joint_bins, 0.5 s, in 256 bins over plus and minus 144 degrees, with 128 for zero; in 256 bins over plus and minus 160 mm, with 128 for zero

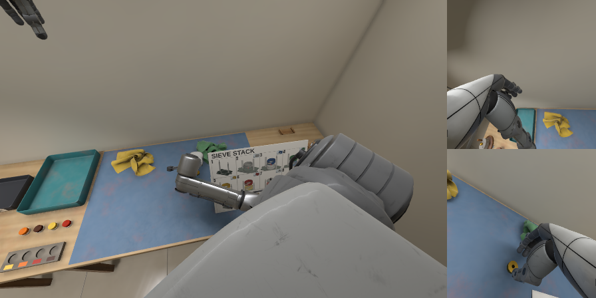R joints 5 13 -28 99 -22 -87 75, 535 -261 50, 0 0 -100, 70 -71 0, 34, tips 14 25 134, 25 76 135, 7 76 135, -11 76 131. L joints 107 29 -61 83 71 -98 74, 692 -61 670, 0 0 -100, -100 0 0, 104, tips 9 10 133, 25 -112 135, 6 -113 135, -11 -113 131. Torso joints 891. Base. Head -43 52. Camera 111 -53 783, 45 -43 -79, -69 -73 0

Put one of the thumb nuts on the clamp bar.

127 128 128 124 127 132 130 61 129 132 128 128 125 128 128 124 128 128 124 128 128 128 128 128 128 128 128 255 128 128 128 128 128 128 128 128 128 128 128 128 128 128 128 128 128 128
